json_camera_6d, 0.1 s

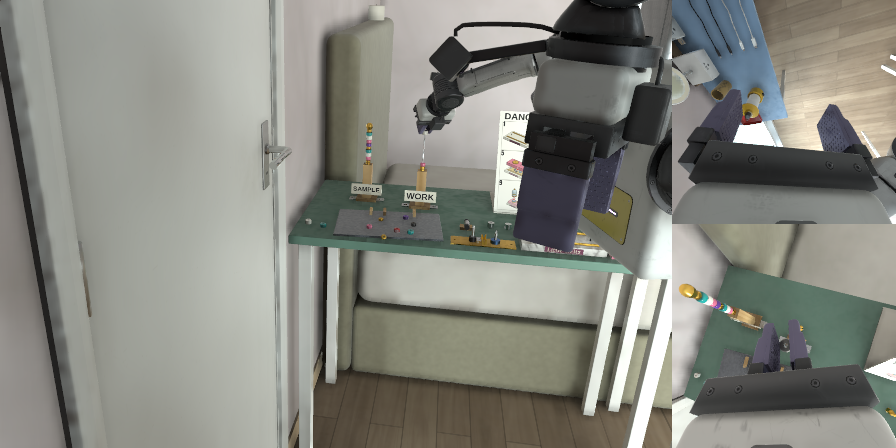R 247 -273 1710, -21 37 90, 96 -8 26, 15. L 167 -11 442, -8 93 36, 57 -25 78, 94. Camera 598, 2 -93 -36
{"right": {"position": [0.247, -0.273, 1.710], "rotation": [-0.165, -0.926, 0.340, 0.963, -0.076, 0.258], "gripper": 0.015}, "left": {"position": [0.167, -0.011, 0.442], "rotation": [-0.820, -0.260, 0.509, 0.567, -0.253, 0.784], "gripper": 0.094}}

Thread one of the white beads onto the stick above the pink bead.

{"right": {"position": [0.248, -0.256, 1.716], "rotation": [-0.165, -0.926, 0.341, 0.963, -0.076, 0.258], "gripper": 0.000}, "left": {"position": [0.167, -0.011, 0.442], "rotation": [-0.821, -0.261, 0.509, 0.566, -0.253, 0.784], "gripper": 0.094}}
